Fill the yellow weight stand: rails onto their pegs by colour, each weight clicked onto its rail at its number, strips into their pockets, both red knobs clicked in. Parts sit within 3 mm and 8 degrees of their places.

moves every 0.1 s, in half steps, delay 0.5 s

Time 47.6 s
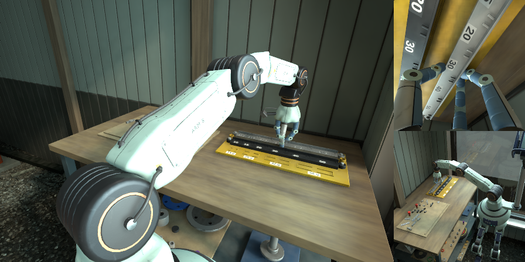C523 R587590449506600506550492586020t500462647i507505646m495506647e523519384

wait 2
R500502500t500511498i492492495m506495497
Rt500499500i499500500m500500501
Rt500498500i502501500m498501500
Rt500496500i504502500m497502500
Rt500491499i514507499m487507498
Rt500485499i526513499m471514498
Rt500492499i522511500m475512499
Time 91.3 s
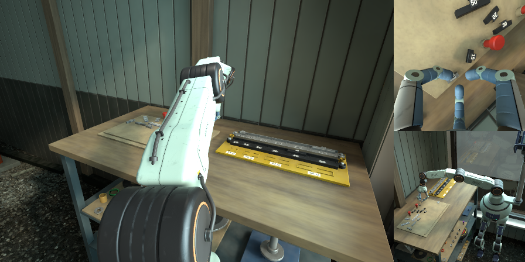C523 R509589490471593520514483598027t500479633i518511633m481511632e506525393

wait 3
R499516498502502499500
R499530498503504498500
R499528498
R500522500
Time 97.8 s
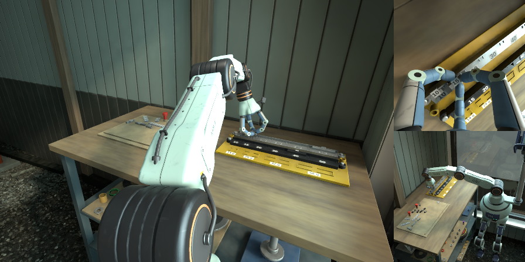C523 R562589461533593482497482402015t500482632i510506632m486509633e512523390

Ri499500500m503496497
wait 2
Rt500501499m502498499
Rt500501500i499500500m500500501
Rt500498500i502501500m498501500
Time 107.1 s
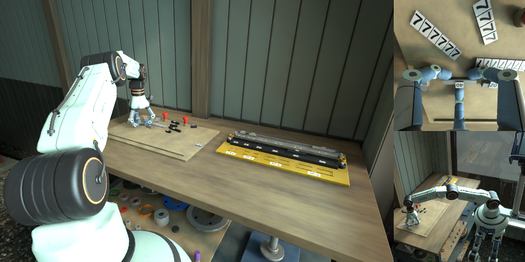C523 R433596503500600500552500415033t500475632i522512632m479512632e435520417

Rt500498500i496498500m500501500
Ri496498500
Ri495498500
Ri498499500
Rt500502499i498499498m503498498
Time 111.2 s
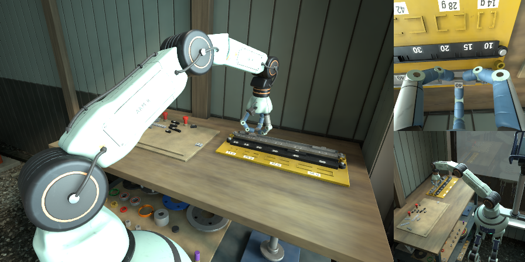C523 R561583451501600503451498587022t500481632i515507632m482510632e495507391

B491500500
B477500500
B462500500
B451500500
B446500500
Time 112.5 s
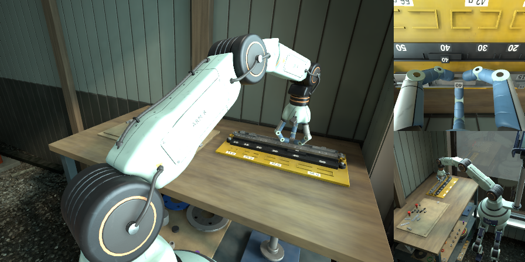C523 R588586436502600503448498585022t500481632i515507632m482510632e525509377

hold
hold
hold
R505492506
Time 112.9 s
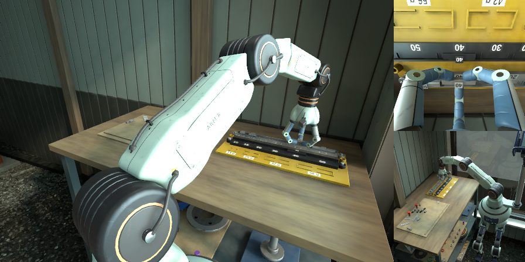C523 R594586434502600503448498585022t500481632i515507632m482510632e529509374

R509486516501498502500
R515494526501496502500
R517508533501496502500
R512520523501496502500
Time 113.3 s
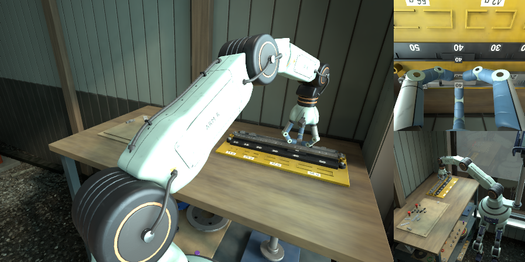C523 R594586433502600503448498585022t500481632i515507632m482510632e529509375

R506522511
R501512504
hold
R500502500
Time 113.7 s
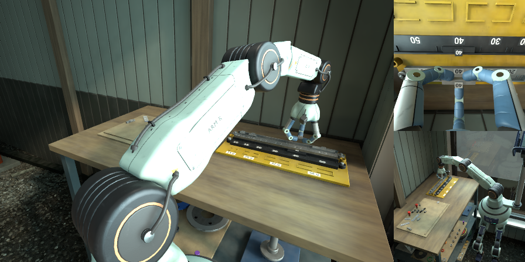C523 R596584437501600504446498584022t500481632i515507632m482510632e532514376

hold
hold
hold
R502508499502500499500
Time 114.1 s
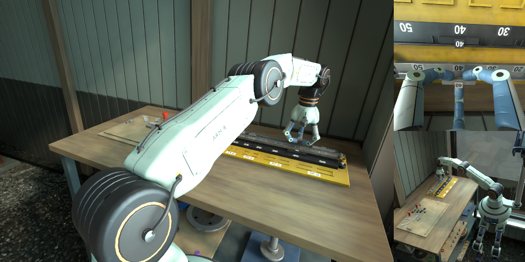C523 R598588440500600504445497583022t500481632i515507632m482510632e535522378

R502518499
R499520498502502499500
R500518500
R500508500
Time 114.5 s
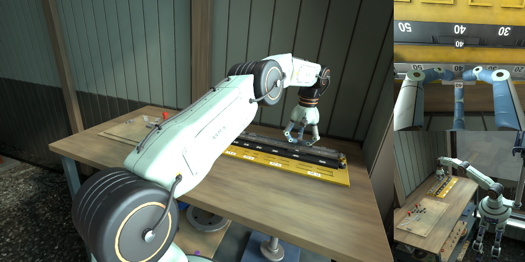C523 R598588440500600504445497583022t500481632i515507632m482510632e535521378

hold
hold
Ri499501499m503499498
hold
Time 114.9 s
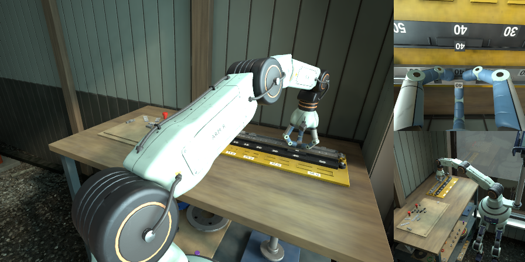C523 R598591440501600505445496584022t500481632i515507632m482510632e534520378

hold
Rt500499500i500501500m502499499
Rt500497501i503503501m500500499
Rt500495501i506505501m498501500
Rt500495501i506505501
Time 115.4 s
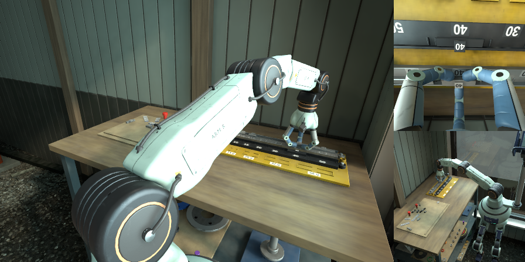C523 R598592440501600505446496584021t500481632i514507631m481511632e534520378

Ri505503501m498501501
Rt500498500m499501500
Rt500498500
Rt500499500
R500494500
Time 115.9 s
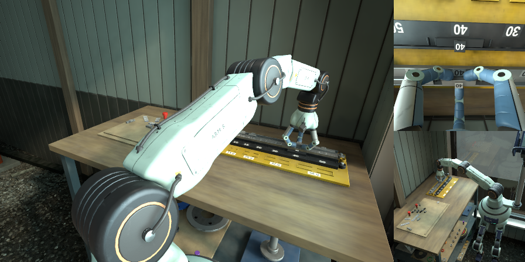C523 R598592440501600505446496584026t500479632i517509632m480511632e534520378

R500480500
R502472503499500498500
R507474510496500495500
R507486512t500505500i495498500m504498500
R505496506499502498500
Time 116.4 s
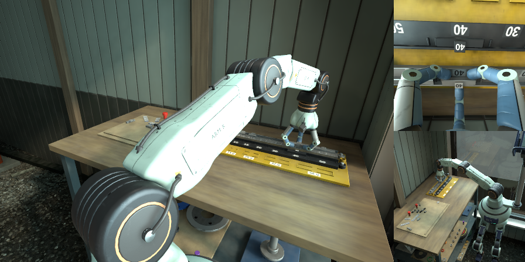C523 R598592440501600505446496584033t500475632i521512633m479512632e534520378

R501502502t500505500i495497500m504497500
R500504500502500499500t500504500i495497500m504497500
R500506500i496497500m504497500
Rt500503500i495497500m504498500
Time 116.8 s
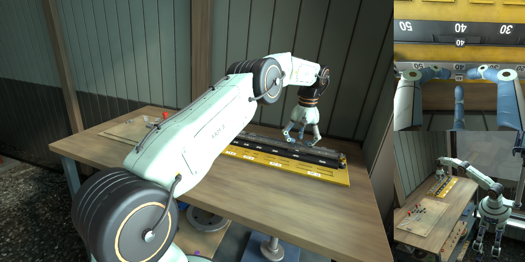C523 R598587441503600504445498584034t500475632i521512633m479512632e534521378

R500504500t500504500i495497500m504498500
R500504500t500504500i495497500m504498500
R500504500t500504500i495497500m504498500
R500504500t500504500i495497500m504498500
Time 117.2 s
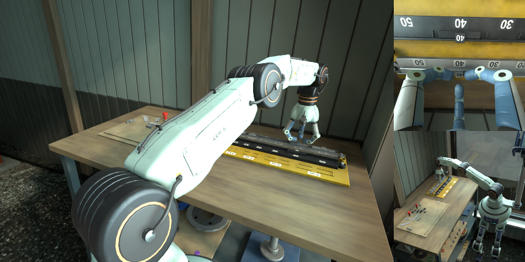C523 R599587442504600504446499584024t500480632i517510633m482510632e534523378

R500508500t500504500i495497499m504498500
R500510500t500505500i496498499m504497500
R500514500t500505500m504497500
R500520500t500505500i498499500m505497500
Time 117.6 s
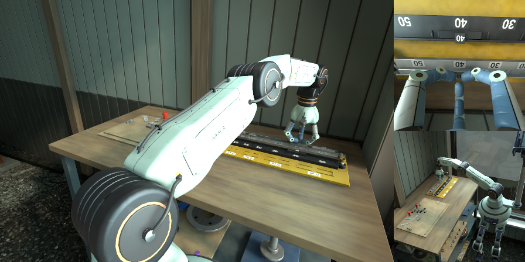C523 R599588442504600504446499584013t500484633i511506633m487508633e534522378

R500526500t500504500
R500534500t500501500i500499500m501499499
R500538500t500502498i496497497m505497496
R500542500t500505497i493495495m508495494
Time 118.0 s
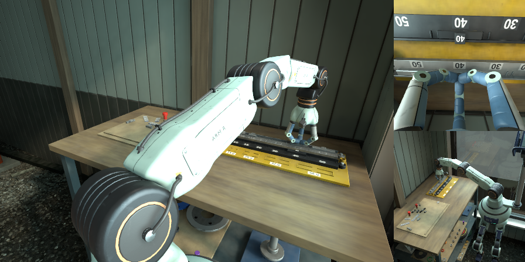C523 R599589442504600504446499584001t500490632i505503632m491505633e534523379

Rt500506497i491494495m510494494
R502538499
hold
hold
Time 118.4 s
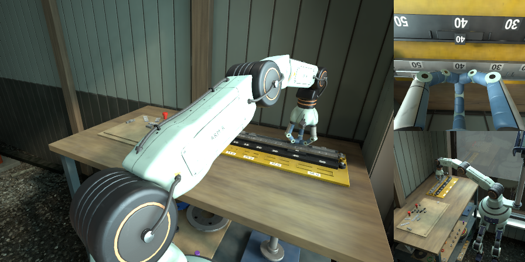C523 R599589442505600505446498584000t500492632i505504632m493504633e534522379

R502518499
R498496501497502502500
R475470506498514501500m509496495
R444450514501528502500
R412458523501544502500t500500498i498499497m503499496
R393482530500556503500t500490501i508505500m493505499
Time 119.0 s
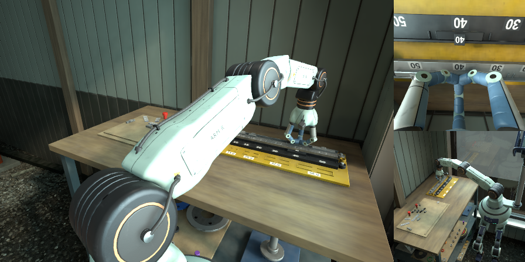C523 R599590442505600505446498584000t500492630i505503630m493503630e534522379

R385496530498560504500t500484501i516509501m486509500
R383500530501560504500t500485502i516509502m486509501
R381500531501560504500
R381500531500562503500t500497500m496503501
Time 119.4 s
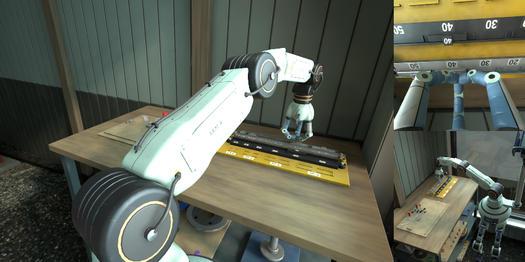C523 R593584443504600504455498589000t500492632i505503632m493503632e530516379

R382500532500562503500
R384500531500562503500
R385500530500562503500
R384500531501562504500
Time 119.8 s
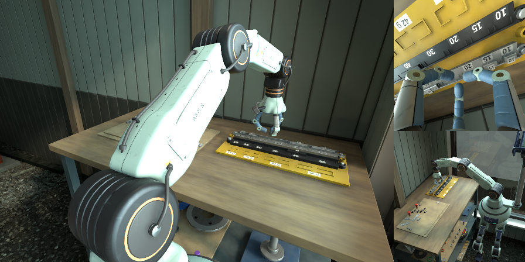C523 R568582449503600503498497600024t500479633i516510632m483509632e513503381

R384500531500562503500
R384502531500560503500
R394508528500554503500
R408514523500550503500
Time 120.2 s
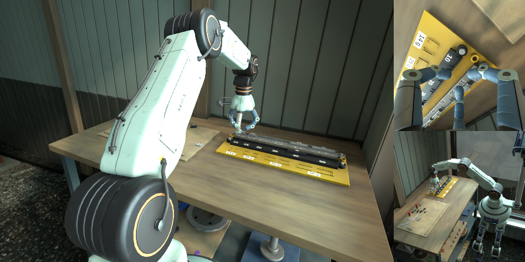C523 R545582455503600502538497593033t500475633i522512633m479512633e498497382

R437524516500534503500
R467530509501518502500
R487520502500508500500
hold
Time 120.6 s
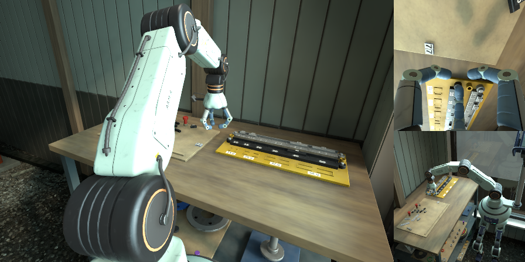C523 R516582462502600501579498561033t500475633i522512633m479512633e486495384

hold
hold
B503500500
B510500500
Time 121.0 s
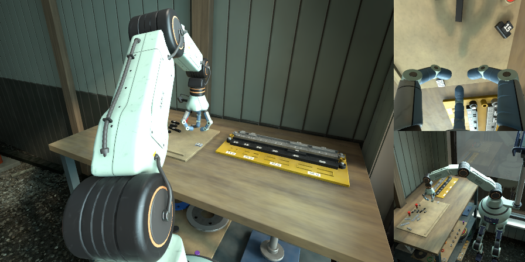C523 R501587466500600500593500538033t500475633i522512633m479512633e480497386

B519500500
B530500500
B539500500
B547500500
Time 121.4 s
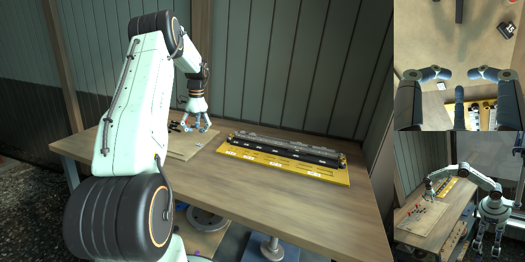C523 R500588466501600500593500537033t500475633i522512633m479512633e479497386

B554500500
B558500500
B563500500
B565500500
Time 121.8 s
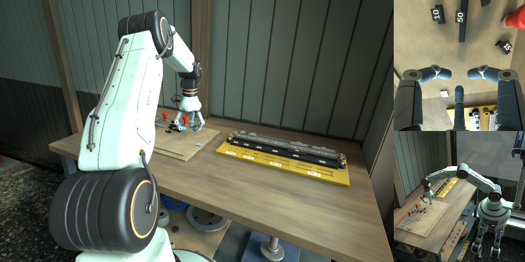C523 R492588471500600500593500537033t500475633i522512633m479512633e472497390

B567500500
B566500500
B564500500
B559500500
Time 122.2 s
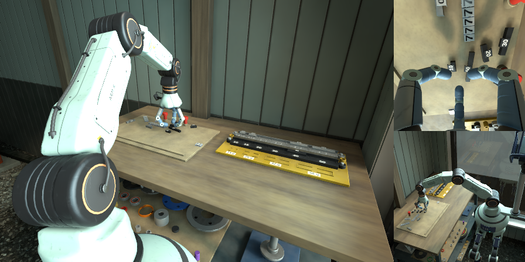C523 R470588482500600500593500537033t500475633i522512633m479512633e452497401

B554500500
B547500500
B540500500
B531500500
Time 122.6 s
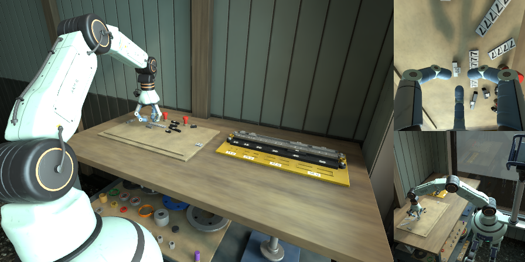C523 R444588496501600500593499537033t500475633i522512633m479512633e426497415

B522500500
B512500500
hold
hold
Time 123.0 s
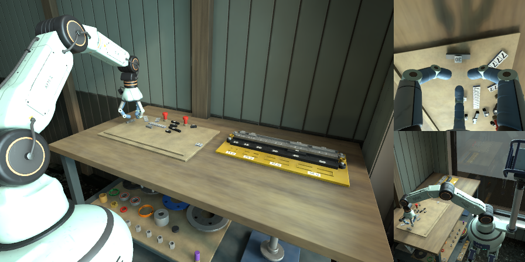C523 R423588507501600500593499537033t500475633i522512633m479512633e404497426

hold
hold
hold
hold
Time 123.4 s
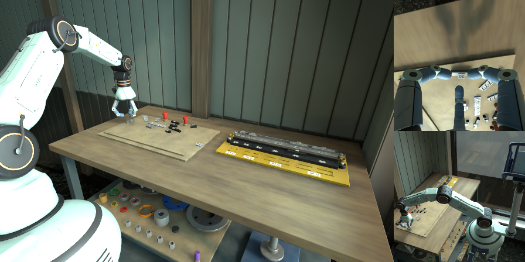C523 R416588511501600500593499537033t500475633i522512633m479512633e395497431

hold
hold
R504512502
R506524505501502502500
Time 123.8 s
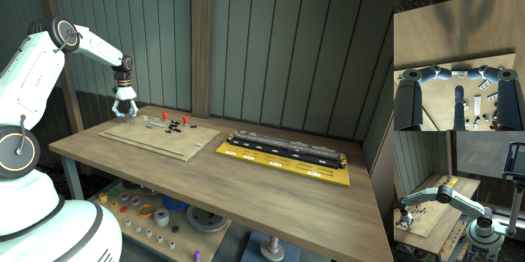C523 R416588511501600500593499537033t500475633i522512633m479512633e395497431

R505530504
R501530502
R500526500
R500518500
hold
R500502500
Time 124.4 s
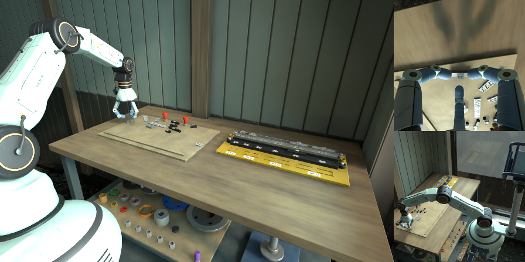C523 R417589511500600500593500537033t500475633i522512633m479512633e396499432

R500502500
hold
Rt500506500i496498500m504498500
hold
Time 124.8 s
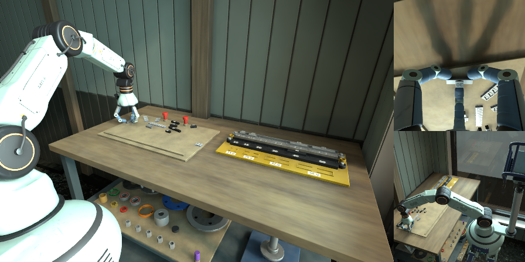C523 R417595511500600500593500536033t500475633i522512633m479512633e396501434

Ri496498500m504498500
Rt500503500i496498500m504497500
Rt500498500i496497500m500499500
Ri495497500
Ri495497500
Ri495498500
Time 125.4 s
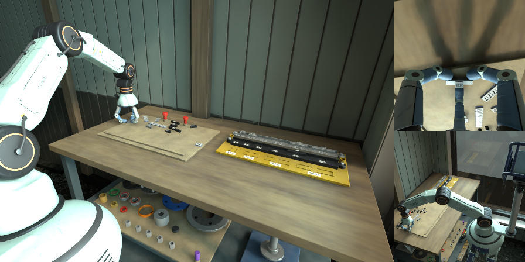C523 R417596512500600501593500536027t500480633i520511633m481511633e396501434

Rt500502499i498499498m503499498
Rt500504498i497499497m505498497
R500498500
R500480500i497499498m505498498
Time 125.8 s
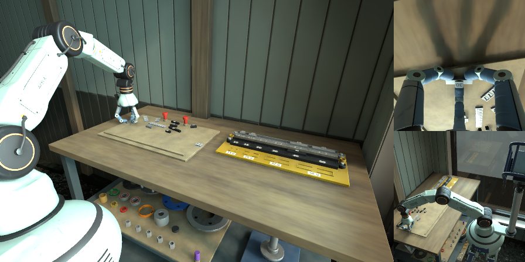C523 R417596512500600501593500536024t500480633i517509633m481511633e396501434

R504458499500498500500
R524442492500484500500
R550438483500468500500
R580458471500452500500
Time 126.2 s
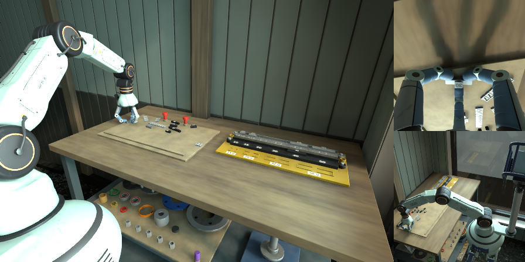C523 R417596512500600501593500536022t500480632i514508632m481510632e396501434

R601480465500438500500
R609494462500432500500
R611500462500430500500
R611500462499430498500
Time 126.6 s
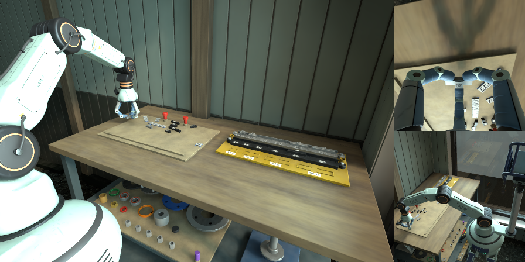C523 R419588511500600501591500541021t500481632i514507632m482510632e397498431

R611500462499430498500
R609500462500432500500
R610500461500430500500
R610500461500430497500
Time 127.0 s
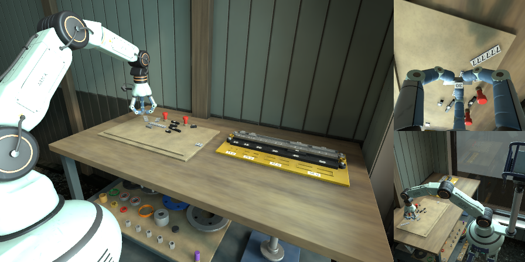C523 R440582504499600501566500576021t500481631i515507632m482510632e406495428

R607502463500432497500
R601504465500436500500
R589508469500444500500
R563514478499460498500
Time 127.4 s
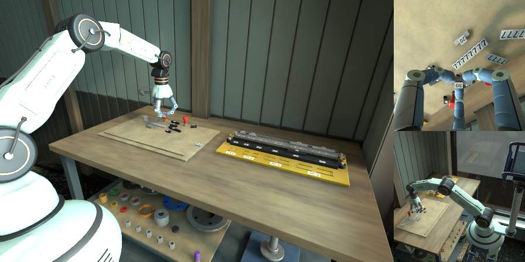C523 R465582496499600500518500598021t500481631i515507632m482510632e419497426

R538518487499474498500
R518512494
hold
R498500501502500499500
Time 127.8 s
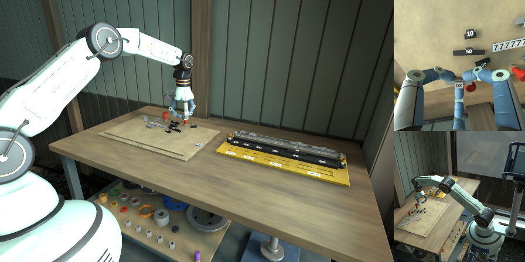C523 R489582488499600500467500595021t500481631i515507632m482510632e433503424

R498500501
hold
hold
hold
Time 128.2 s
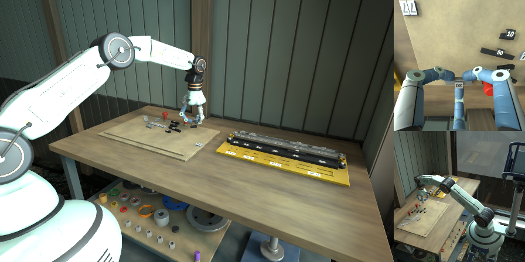C523 R499586484499600500448500585021t500481631i515507632m482510632e440508423

B497500500
B490500500
B480500500
B469500500
B460500500
B452500500
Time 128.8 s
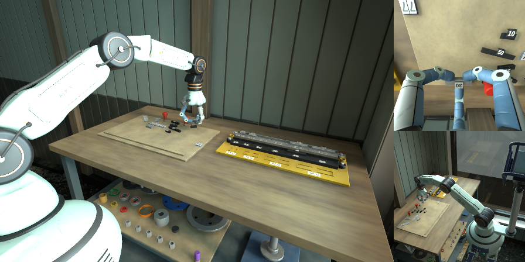C523 R499586484500600500448500585021t500481631i515507632m482510632e439508423

B444500500
B439500500
B437500499
B435500499
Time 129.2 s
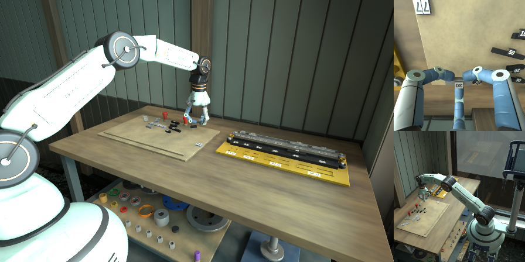C523 R505586481500600500448500585021t500481631i515507632m482510632e446508419

B434500500
B435500500
B438500500
B443500500
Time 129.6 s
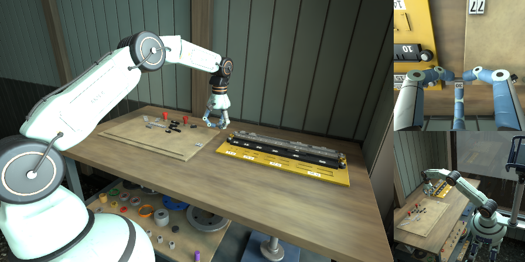C523 R524586471500600500448500585021t500481631i515507632m482510632e467508408

B450500500
B458500500
B467500500
B477500500
